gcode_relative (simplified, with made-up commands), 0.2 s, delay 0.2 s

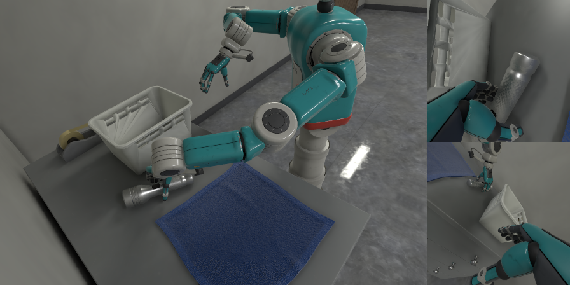R 315 -12 111, 12 7 -99, 84 53 14, 63, tips 10 -8 81, 14 69 82, 3 70 83, -8 70 80, -19 69 68. L 466 274 17, 26 19 -95, -34 93 10, 52, tips 10 0 82, 14 -62 83, 3 -62 83, -8 -62 80, -18 -63 71. Camera 301 655 476, 5 -75 -65, -99 3 -11

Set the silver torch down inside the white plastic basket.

T2 G91 G1 X0.0 Y0.0 Z0.0 A0.0 B0.0 C0.0 S39.1
T2 M100 (index) 0.0 1.9 0.0
T2 M100 (middle) 0.0 2.3 0.0
T2 M100 (ring) 0.0 2.3 0.0
T2 M100 (little) 0.1 3.3 0.2
